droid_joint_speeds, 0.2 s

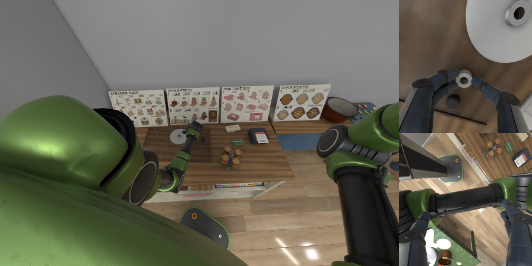R joints -4 76 129 -3 115 2, 274 -202 1500, 0 0 -100, 100 0 0, 126, tips 0 -75 146, 12 74 147, -12 74 147. L joints 15 10 81 -24 -58 -140, 560 392 833, 0 0 -100, 66 75 0, 21, tips 0 19 144, 12 -19 146, -12 -20 146. Torso joints 709. Base. Head 33 54. Camera 96 41 1706, 49 32 -81, 54 -84 0

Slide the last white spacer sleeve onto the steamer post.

[0.00, 0.00, 0.00, 0.00, 0.00, 0.00, 0.00, 0.000, 0.000, 0.000, 0.000, 0.000, 0.000, 0.000, 0.000, 0.000, -0.21, -0.10, 0.48, 0.08, -0.35, -0.16, 0.95, 0.000, 0.000, 0.000, 0.000, 0.000, 0.000, 0.000, 0.000, 0.000, 0.000, 0.000, 0.000, 0.00, 0.00, 0.00]
